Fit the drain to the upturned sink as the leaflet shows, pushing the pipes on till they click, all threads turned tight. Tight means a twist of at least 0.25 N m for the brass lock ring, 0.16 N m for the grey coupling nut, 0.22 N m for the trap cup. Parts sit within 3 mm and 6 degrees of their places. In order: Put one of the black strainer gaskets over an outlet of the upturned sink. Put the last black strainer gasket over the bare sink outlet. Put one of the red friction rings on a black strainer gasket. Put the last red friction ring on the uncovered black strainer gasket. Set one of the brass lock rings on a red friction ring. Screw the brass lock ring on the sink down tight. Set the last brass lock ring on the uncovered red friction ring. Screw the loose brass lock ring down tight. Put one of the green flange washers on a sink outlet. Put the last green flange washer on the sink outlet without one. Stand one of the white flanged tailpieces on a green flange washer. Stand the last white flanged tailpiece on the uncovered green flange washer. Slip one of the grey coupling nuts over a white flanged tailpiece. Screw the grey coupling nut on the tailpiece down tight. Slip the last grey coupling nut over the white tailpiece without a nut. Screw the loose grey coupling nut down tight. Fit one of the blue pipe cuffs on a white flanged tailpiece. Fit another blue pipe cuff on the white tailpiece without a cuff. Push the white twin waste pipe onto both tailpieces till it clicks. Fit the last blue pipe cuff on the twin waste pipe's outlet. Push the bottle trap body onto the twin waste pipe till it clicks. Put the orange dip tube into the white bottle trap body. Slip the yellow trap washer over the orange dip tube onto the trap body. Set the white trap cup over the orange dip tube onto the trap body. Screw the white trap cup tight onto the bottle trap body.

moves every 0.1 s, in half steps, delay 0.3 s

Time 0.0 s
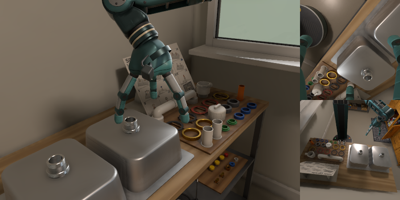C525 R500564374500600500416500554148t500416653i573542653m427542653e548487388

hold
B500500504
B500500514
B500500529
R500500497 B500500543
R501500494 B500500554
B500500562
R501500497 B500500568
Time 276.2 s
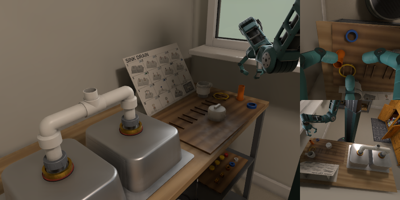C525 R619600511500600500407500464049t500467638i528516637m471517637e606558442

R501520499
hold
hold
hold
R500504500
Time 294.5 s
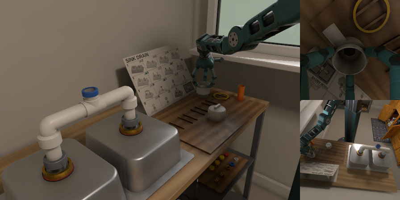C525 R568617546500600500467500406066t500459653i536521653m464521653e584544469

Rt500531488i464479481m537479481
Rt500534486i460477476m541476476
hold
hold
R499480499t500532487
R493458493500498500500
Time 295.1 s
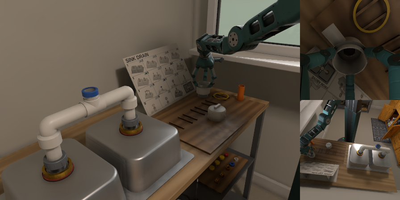C525 R568617546500600500467500406062t500462652i534519653m465520653e584544469

R480442475500490500500
R466434455500484500500
R457432439500480500500
R448436431500476500500
R446442428499474499500
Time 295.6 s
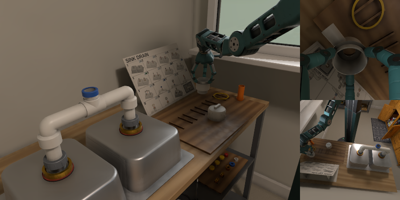C525 R566610544500600500470500405062t500462652i534519653m465520653e585550465

R444444429499474499500
R443448428497474500500
R443450425497472500500
R442450423500472500500
R440452425500472500500
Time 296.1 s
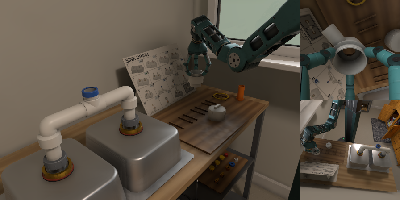C525 R553593526500600501492501400062t500462652i534519653m465520653e580559454

R440454425497472500500
R441454423497472500500
R441454423499470501500
R440456422500470500500
R440458422500472500500
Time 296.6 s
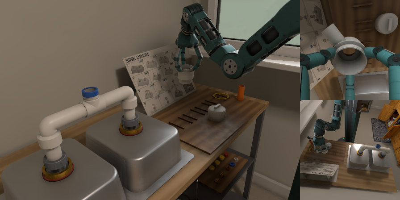C525 R537579505500600501518500402062t500462652i534519653m465520653e573561446

R441458423497472500500
R440458425497472500500
R440460422500472500500
R440460422500472500500
R440460422499474501500
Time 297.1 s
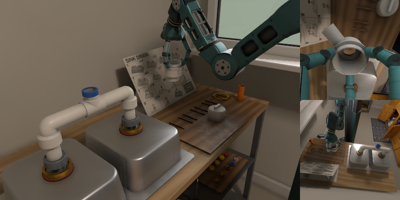C525 R520567483500600500544500410062t500462652i534519653m465520653e563559439

R440462422499474501500
R440462422500474500500
R442464420500476500500
R440464419499478501500
R440464422499478501500
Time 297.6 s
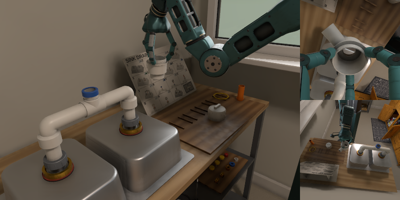C525 R504557461500600500566500425062t500462652i534519653m465520653e550552431

R440464422500478500500
R439466420500480500500
R439468420499480501500
R440470419499480501500
R440470419500480500500
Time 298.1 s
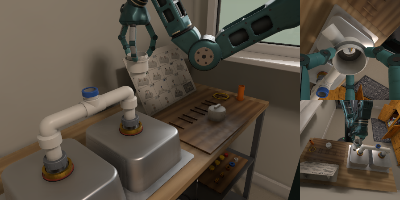C525 R487547439500600500581500442062t500462652i534519653m465520653e538543419

R439472417500482500500
R439474417500482503500
R440482422500484503500
R444490426499486501500
R461504446499490501500
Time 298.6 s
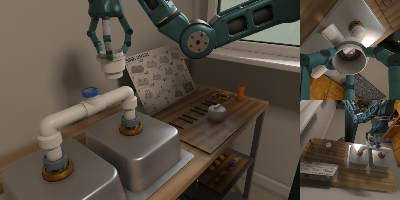C525 R470539417501600500591499458062t500462652i534519653m465520653e530530406

R478518471500494503500
R492516491
hold
R501500501
hold
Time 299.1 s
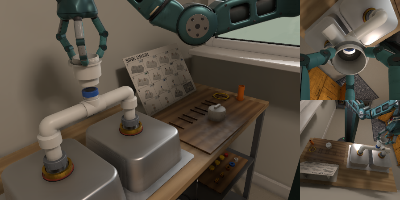C525 R457538400500600500595500469062t500462652i534519653m465520653e526520397

R500500500t500536484i456475472m545474472
R501510501499500496500t500541479i451472464m550471464
R501522501499500493500t500542479i450471463m550471463
R501522501499500496500m551471463
R501518501i450471462
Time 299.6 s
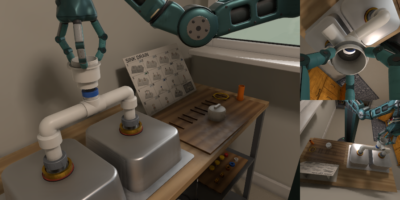C525 R457539400500600500595500469062t500462652i534519653m465520653e527521397

R500516500
R500516500
R500518500
R500518500
R500516500
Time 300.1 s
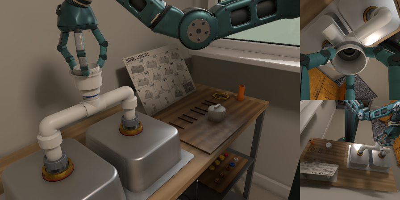C525 R457545400503600499595497469062t500462652i534519653m465520653e527523398

R500520500
R500528500
R499534501
hold
hold
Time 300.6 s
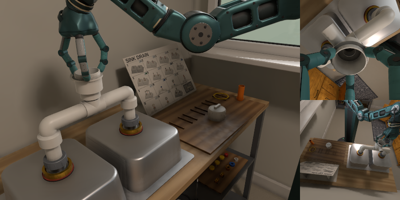C525 R457547400502600499595498469062t500462652i534519653m465520653e528525398

hold
hold
hold
R499518501
R499506501
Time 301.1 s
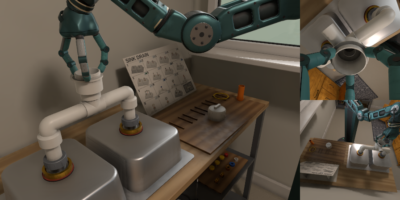C525 R458548400502600499595498469062t500462652i534519653m465520653e528525398

R499498501501500499500
R500492500
hold
hold
hold
hold
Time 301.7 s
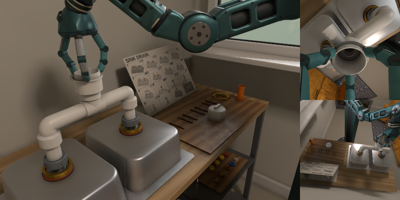C525 R457548400504600499595496469062t500462652i534519653m465520653e528525398

hold
R500494500
R500498500t500541479i450471463m550471463
Rt500531488i460477477m540477477
Rt500508497i486492494m515491494
Rt500491501i507504499m494503499
Rt500488501i510506499m491505499
Rt500487501i511507500m490506500
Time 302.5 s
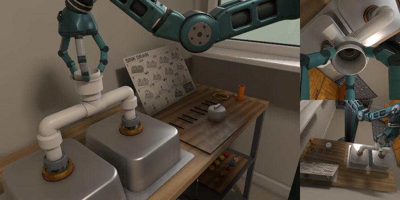C525 R457548400503600499595496469062t500462652i534519653m465520653e528525398

Rt500494500i506504500m494503500
Rt500499500i501501500m499501500
Rt500502500
R501502501
hold
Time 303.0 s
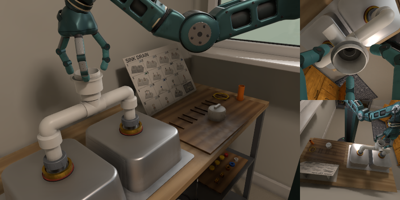C525 R457547400503600500595497469085t500449652i544525652m456525652e528525398

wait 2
R504480502500502503500t500506500i495497500m505497500
R511460509501504507500t500511500i490494500m510494500
R533454529501514507500t500512500i490494500m510494500
R556460551500526506500t500512500i490494500m510494500
R567476566500532508500t500512500i490494500m510494500
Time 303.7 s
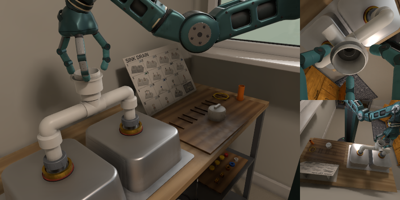C525 R457546400502600500595498468081t500452653i542524652m458524652e528525398

R567492574500536511500t500501500i499499500m501499500
R566504576500538511500t500512496i486492495m515492495
R561510574501536513500t500503500i498499500m502499500
R557514575501536513500t500503501i498499501m503499501
R554516575500538511500t500507498i491495497m509495497
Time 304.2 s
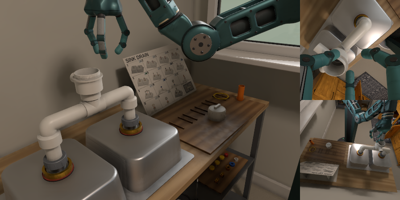C525 R471537414493600500584506447048t500469653i528516652m472516652e531533404

R551516575500538508500t500523489i472484484m528484484
R549518575500536508500t500501500i498499500m502499500
R546518575500536506500t500489505i511506506m489506506
R544520574498536504500t500485506
R544520574498536504500
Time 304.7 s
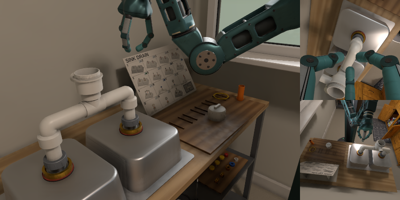C525 R486541435481598505559515421014t500483648i513507647m487507647e538545413

R544520574498536504500
R543522572499536501500
R543522572497536500500
R543522572497536500500
R543524572497536500500
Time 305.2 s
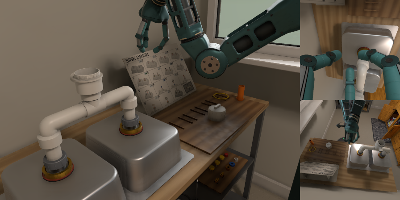C525 R499546456478597510528516405037t500473652i523513653m477513653e546551423

R543524572496536498500
R546526572494536500500
R546526569494536500500
R547526568494536497500
R550526568494536497500
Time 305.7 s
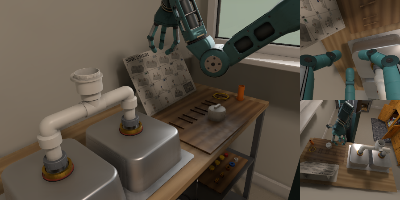C525 R511553476482598513494512401038t500473652i523514653m477513653e552553433

R550528568494536497500
R552530567494536497500
R556530565494536497500
R559530563493536498500
R560530558493536498500
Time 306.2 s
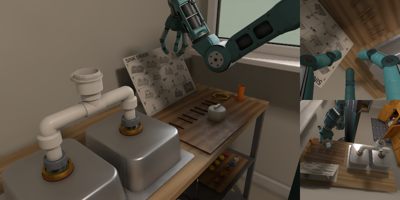C525 R524560495488599512461507408038t500473652i523514653m477513653e559553443

R563532556494538497500
R566534553493536496500
R569534550492536497500
R571534546493536498500
R575536542494536497500
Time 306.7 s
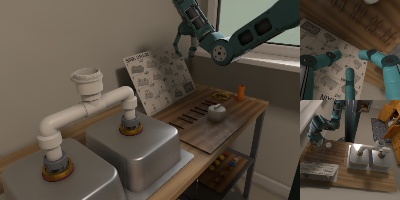C525 R541569512494599509431502427038t500473652i523514653m477513653e566551453

R577538538494536497500
R580538532496536498500
R584538528497536500500
R586538524499536499500
R589540518499536499500
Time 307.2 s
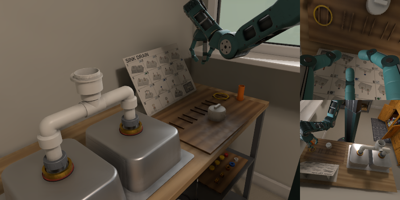C525 R561579524499600502411500455038t500473652i523514653m477513653e575548462

R590542514499536499500
R594544510500538500500
R595546504500536500500
R592548499500534500500
R586552496500532500500
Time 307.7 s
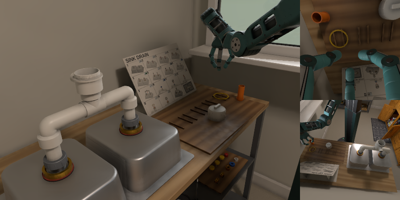C525 R585590530500600500401500489038t500473652i523514653m477513653e588549467

R577552494500530500500
R548546496501518499500
R523538498500508497500
R507522499
R500506500500502500500
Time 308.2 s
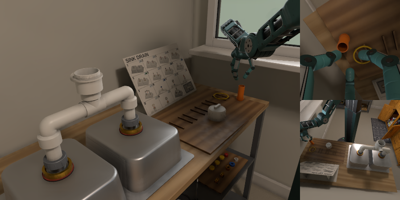C525 R610604530499600500402499521038t500473652i523514653m477513653e601551468

hold
hold
R501516499
R501536499
R500538500
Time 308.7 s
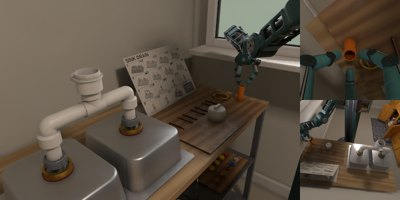C525 R613610529500600500403500525038t500473652i523514653m477513653e602551468

R499528501
R500516500
R500504500
hold
Rt500502500i497498500m503498500
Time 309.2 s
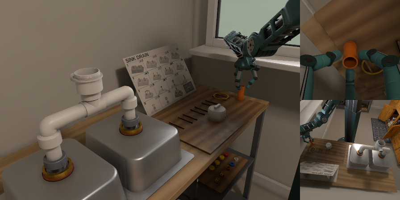C525 R613617529500600500403500525038t500473652i523514653m477513653e602550469

Rt500505500i495497500m505497500
hold
Rt500505500i495497500m505497500
Rt500505500i495497500m505497500
Rt500502499i496498498m504497498
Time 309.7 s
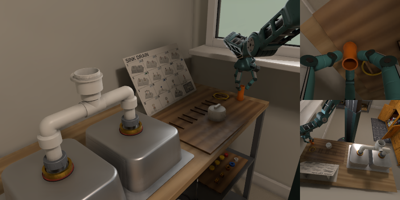C525 R613617529500600500403500525031t500476652i520512653m480512653e602550469

Rt500508496i488493493m512493493
Rt500515493i480489488m520489488
Rt500517492i478487487m521488487
Ri479488488
hold
hold
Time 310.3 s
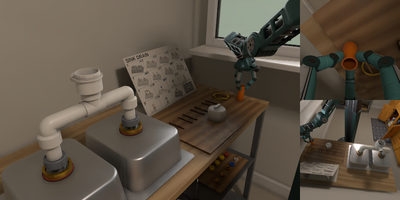C525 R613617529500600500403500525024t500479652i518510652m483510652e602550469

R493480501500498500500
R480460502500494500500
R452450504501484499500
R423448503503476500500
R405448501504470502500
R402450498506468500500
